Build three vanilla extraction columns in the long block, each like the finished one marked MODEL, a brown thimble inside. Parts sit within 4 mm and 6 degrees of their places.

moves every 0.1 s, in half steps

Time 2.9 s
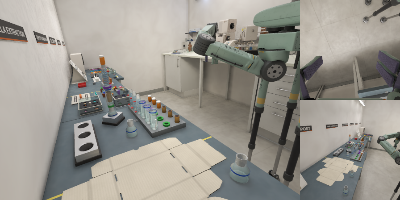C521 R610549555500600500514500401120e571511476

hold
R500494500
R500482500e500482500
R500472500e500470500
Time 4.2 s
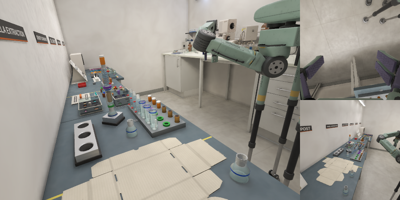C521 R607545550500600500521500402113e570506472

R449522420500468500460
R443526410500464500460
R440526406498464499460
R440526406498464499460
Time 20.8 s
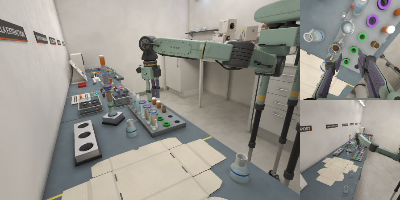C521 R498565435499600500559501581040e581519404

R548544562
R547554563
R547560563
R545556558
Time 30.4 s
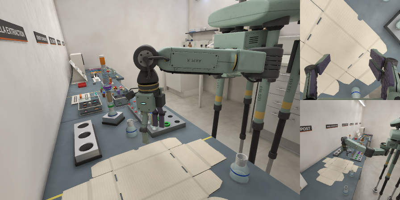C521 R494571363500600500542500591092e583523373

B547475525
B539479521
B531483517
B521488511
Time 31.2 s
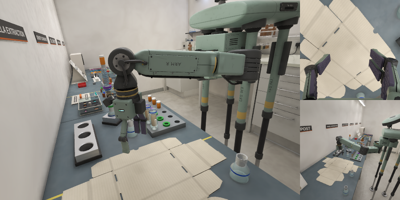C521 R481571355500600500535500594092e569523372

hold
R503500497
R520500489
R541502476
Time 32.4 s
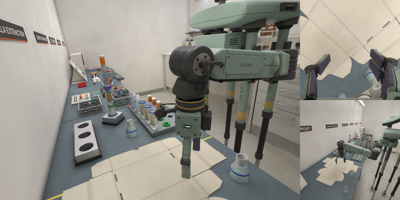C521 R522573330499600500535500594092e597526375

R602504439
R598504440
R600504439
R598504440
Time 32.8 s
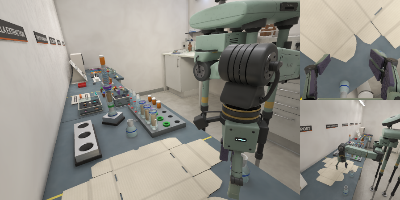C521 R543574317500600500535500594092e607527378

R601504440
R601504440
R601504440
R601504440
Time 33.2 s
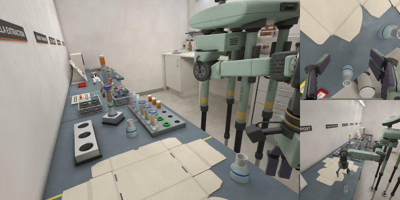C521 R564574304499600500535500594092e611528380

R598504440
R594502441499502499500
R578502451
R557502464
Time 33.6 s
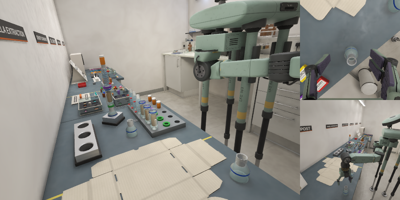C521 R582575294499600501536500593092e609528379

R527500482
hold
hold
hold
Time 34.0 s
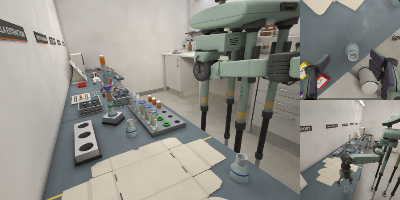C521 R584575292500600500536500593092e608528378

R510506504500500500460
R520512506500500500460
R517528506500498500460
R506540503500500500463
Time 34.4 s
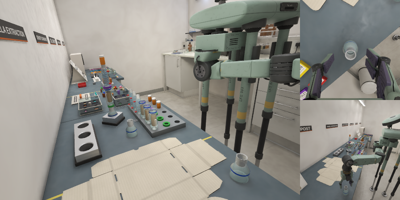C521 R587579293500600500536500593072e611530379

R501540501
R500530500
R500514500
hold
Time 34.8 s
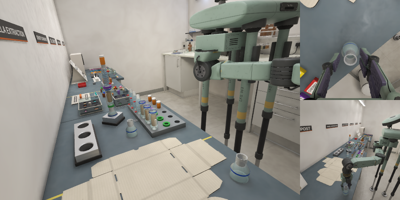C521 R587584293500600500536500593048e612533380

R500500500
R500500500500500500477
hold
hold
hold
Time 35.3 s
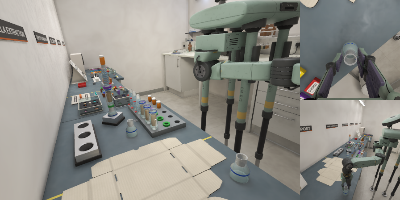C521 R587584293500600500536500593033e612533380

hold
hold
hold
R500500500500500500496
hold
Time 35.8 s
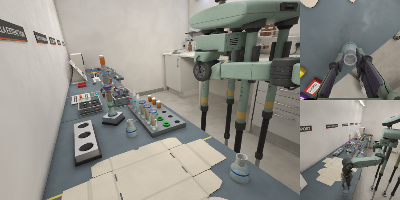C521 R587584293500600500536500593028e612533380

hold
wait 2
R500480500
R497456500
R489430506
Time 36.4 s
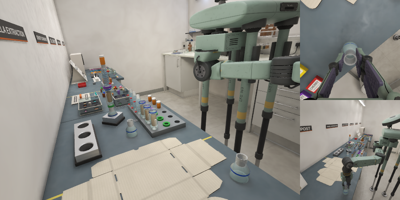C521 R587580293500600500536500593028e611531379

R477422511
R456432524
R433456535
R416480546
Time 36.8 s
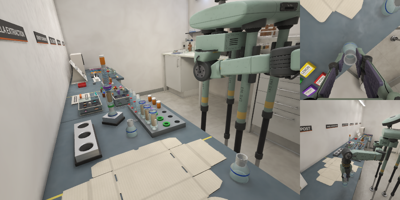C521 R578567298500600500536500593028e610524380

R406494550
R402500551
R399500551
R398500553
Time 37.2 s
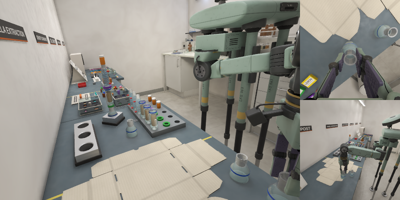C521 R561566307501600500536500593028e610523380

R398500553e473502487
R401500553e469504486
R402500551
R402500551
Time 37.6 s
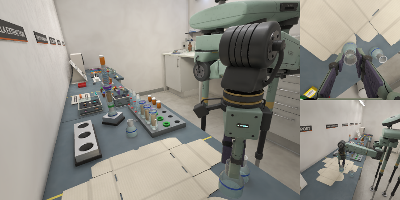C521 R538566319500600500536500593028e604523378

R399498551
R401500553
R402500551
R401500553
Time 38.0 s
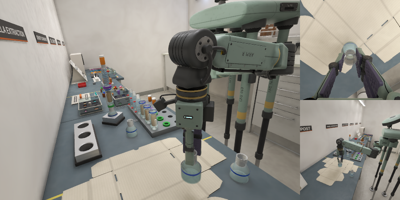C521 R517566330500600500536500593028e594522375

R401500553
R401500553
R402500551
R399500551
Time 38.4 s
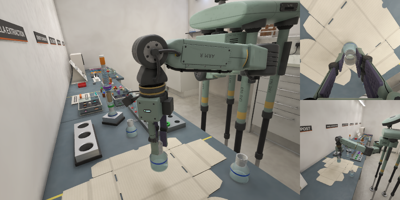C521 R499566340500600500536500593028e579521373

R399500551
R402498551
R399498554
R402500551
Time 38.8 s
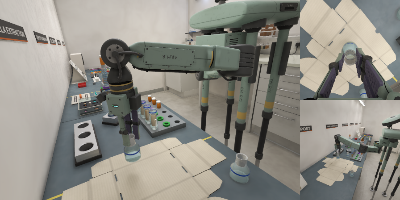C521 R476566352500600500536500593028e562520373

R399500551
R398500553
R401500553
R401500553
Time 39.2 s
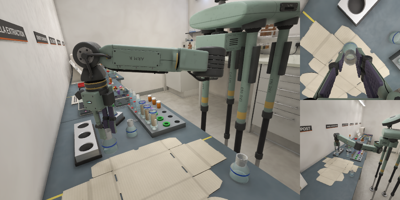C521 R455566363501600500536499593028e542520378

R402500551
R402500551
R403500550
R415504544
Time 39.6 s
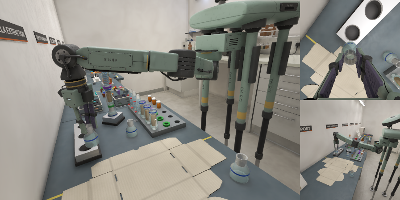C521 R435566373501600501536499593028e522521388

R432510536
R459524521
R479532510
R493526501
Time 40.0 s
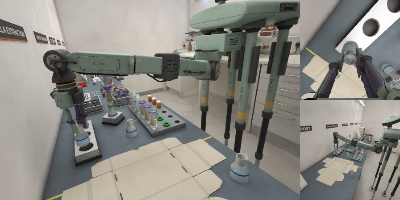C521 R425570379500600500536500593028e512523396

hold
hold
R500498500
hold
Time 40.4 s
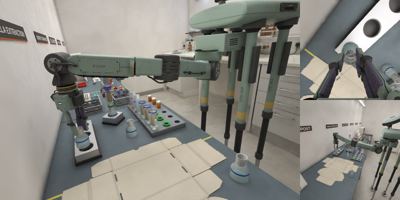C521 R425571379500600500536500593028e512524395

R504500501
R508500500
R510500499
R507504499
